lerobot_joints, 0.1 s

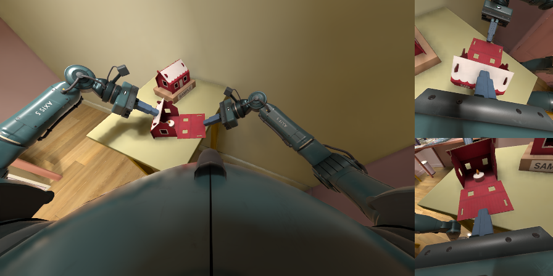R joints 38 24 -45 84 -86 65 -64, 475 9 15, -5 87 -50, 100 6 0, 0. L joints 39 57 -37 101 -75 73 -56, 460 198 88, 8 -74 -67, -99 -12 1, 0. Torso joints 334. Base. Camera 100 1 450, 57 1 -82, 2 -100 0
{"right_j1.pos": 38.3, "right_j2.pos": 24.1, "right_j3.pos": -45.2, "right_j4.pos": 84.3, "right_j5.pos": -85.8, "right_j6.pos": 65.4, "right_j7.pos": -64.2, "right_grip.pos": 0, "left_j1.pos": 38.8, "left_j2.pos": 56.6, "left_j3.pos": -37.0, "left_j4.pos": 100.8, "left_j5.pos": -74.9, "left_j6.pos": 72.5, "left_j7.pos": -55.8, "left_grip.pos": 0, "t1.pos": 334.1, "forward.pos": 0.0, "left.pos": 0.0, "turn_left.pos": 0.0}

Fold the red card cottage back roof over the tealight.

{"right_j1.pos": 38.8, "right_j2.pos": 23.9, "right_j3.pos": -45.4, "right_j4.pos": 85.1, "right_j5.pos": -86.1, "right_j6.pos": 65.4, "right_j7.pos": -62.8, "right_grip.pos": 0, "left_j1.pos": 38.8, "left_j2.pos": 56.5, "left_j3.pos": -37.0, "left_j4.pos": 100.7, "left_j5.pos": -74.9, "left_j6.pos": 72.5, "left_j7.pos": -55.8, "left_grip.pos": 0, "t1.pos": 333.8, "forward.pos": 0.0, "left.pos": -0.1, "turn_left.pos": 0.0}
